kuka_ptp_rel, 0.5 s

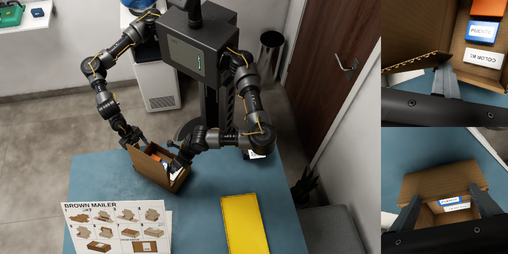R joints 82 14 -93 82 -61 5 63, 547 8 89, -3 44 -90, -100 -8 0, 79. L joints 89 50 -97 117 -55 -21 60, 558 232 147, 46 -29 -83, -88 -7 -47, 0. Torso joints 797. Base. Camera 939 749 1489, -39 -37 -84, -61 79 -7

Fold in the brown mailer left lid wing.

R: PTP_REL {A1 0.17, A2 -0.01, A3 0.05, A4 0.13, A5 -0.11, A6 0.06, A7 0.19}
R: GRIP(79.5)
L: PTP_REL {A1 -1.88, A2 -8.14, A3 -0.16, A4 -4.10, A5 0.90, A6 -12.06, A7 0.01}
L: GRIP(0.4)
SET_torso({t1 -1.6})
